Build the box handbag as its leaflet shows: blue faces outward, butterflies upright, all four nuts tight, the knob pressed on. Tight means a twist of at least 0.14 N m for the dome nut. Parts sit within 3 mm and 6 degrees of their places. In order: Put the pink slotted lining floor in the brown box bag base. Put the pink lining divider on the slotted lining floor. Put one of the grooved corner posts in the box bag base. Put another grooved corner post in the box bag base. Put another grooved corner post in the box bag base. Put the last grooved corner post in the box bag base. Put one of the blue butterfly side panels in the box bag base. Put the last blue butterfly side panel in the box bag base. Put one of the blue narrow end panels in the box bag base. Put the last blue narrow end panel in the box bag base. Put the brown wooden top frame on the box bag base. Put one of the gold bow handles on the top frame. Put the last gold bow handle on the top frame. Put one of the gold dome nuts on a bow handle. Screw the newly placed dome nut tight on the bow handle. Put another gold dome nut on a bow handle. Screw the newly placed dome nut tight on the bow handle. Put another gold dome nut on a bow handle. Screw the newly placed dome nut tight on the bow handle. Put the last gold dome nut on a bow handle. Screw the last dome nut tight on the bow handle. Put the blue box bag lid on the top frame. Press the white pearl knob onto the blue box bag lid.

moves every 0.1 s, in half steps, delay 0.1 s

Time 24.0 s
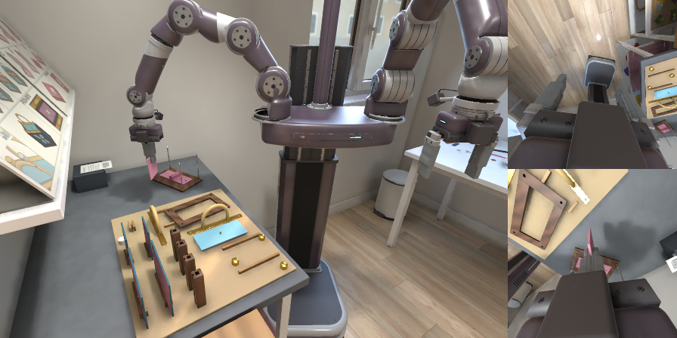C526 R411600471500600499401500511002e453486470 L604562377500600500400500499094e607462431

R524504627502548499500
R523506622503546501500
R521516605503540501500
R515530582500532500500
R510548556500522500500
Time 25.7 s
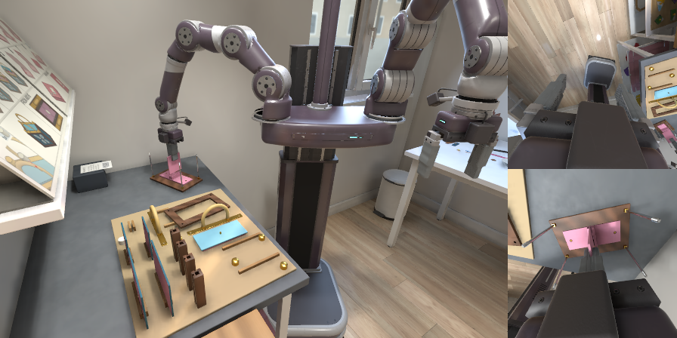C526 R417616505500600500416501554002e451499492 L604562377500600499400500499094e607462431

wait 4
R500500500
R499504498498500501500
R499508498
R500508500
R502508499
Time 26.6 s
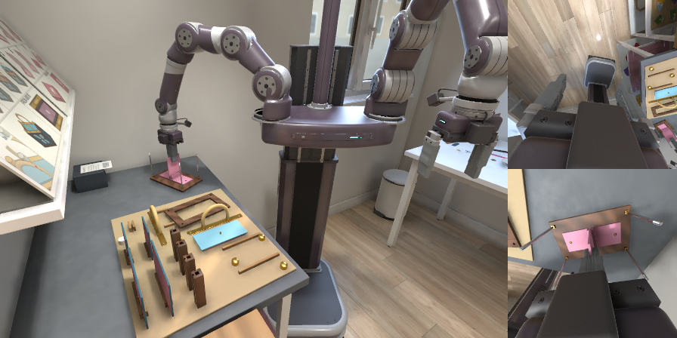C526 R416618504500600499416501554002e450500492 L604562377500600499400500499094e607462431

R502510499
R502510499501498502500
R503508501
R504508499502500503500
R504508499503500505500
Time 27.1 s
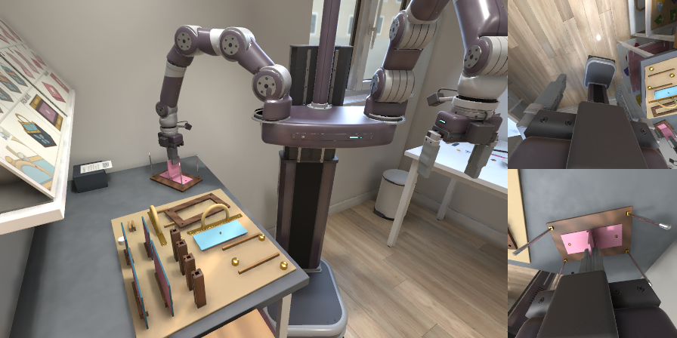C526 R417621504499600500415499553002e449502493 L604562377500600499400500499094e607462431

R503508498503500505500
R502506499502500506500
R503506498502500506500
hold
R501498502500500500500
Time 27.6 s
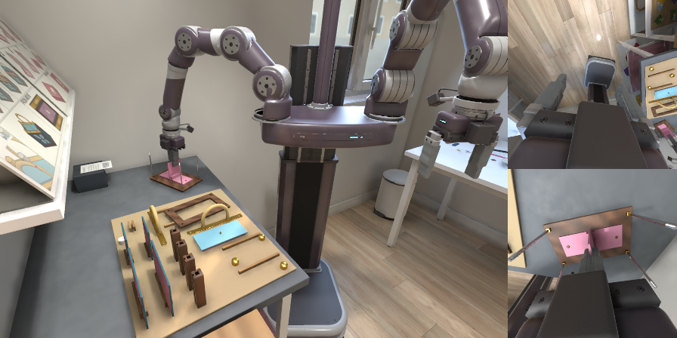C526 R417622504494600502415494553002e449502492 L604562377500600499400500499094e607462431

R501498502498500497500
hold
hold
hold
hold
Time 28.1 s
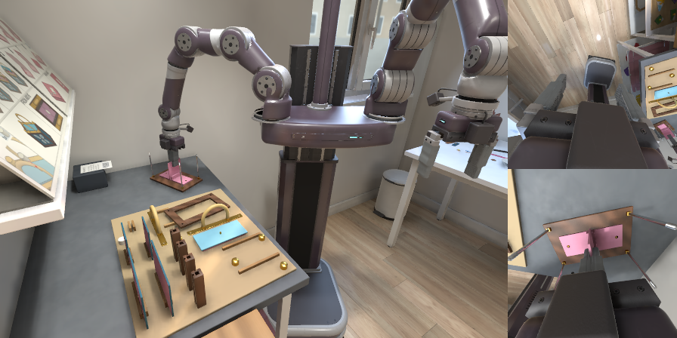C526 R417622504496600501415496553002e449502492 L604562377500600499400500499094e607462431

R502498499500500500513
hold
hold
hold
R501494502
R503472501
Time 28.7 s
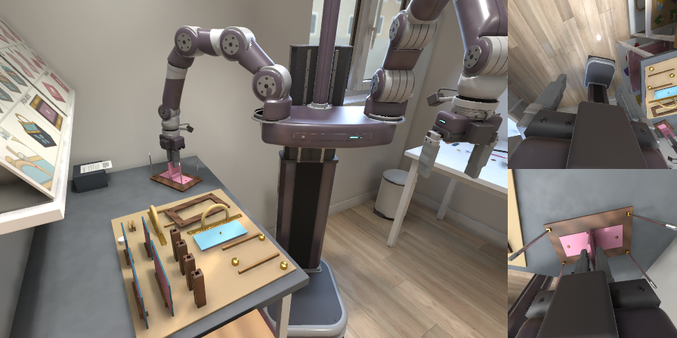C526 R417622504496600501415496553015e449502492 L604562377500600499400500499094e607462431

R503444498500502500500
R505428487499506498500
R511428473499514498503
R517444450498526497500
R524464425497538495503
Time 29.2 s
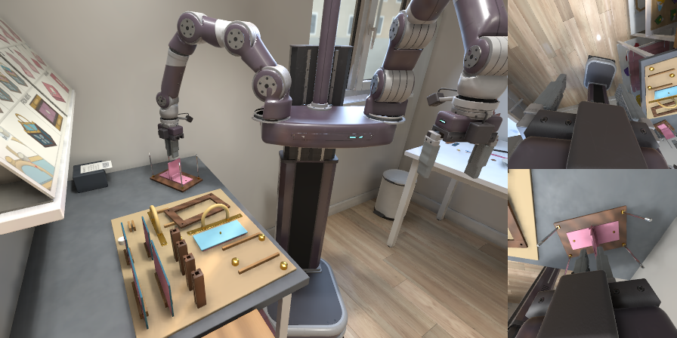C526 R418607500496600502420496559018e455489487 L604562377500600499400500499094e607462431

R530480399495550493500
R534488380497560495503
R537492370498566497500
R541492368497566499503
R539492369497566499500
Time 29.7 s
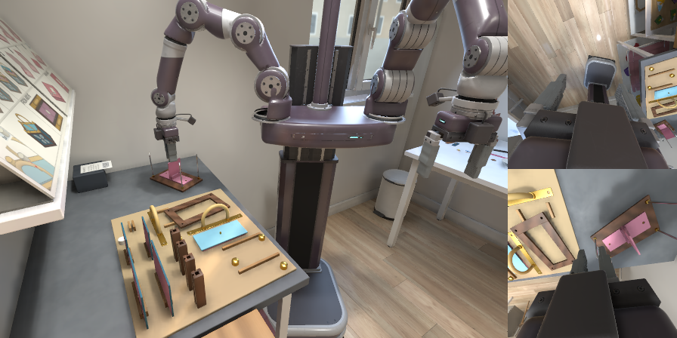C526 R426603471500600501459499591028e458482467 L604562377500600499400500499094e607462431

R539492369497568499500
R539492369497568499500
R539492369497566499506
R539492369497566499500
R539492369497568499500
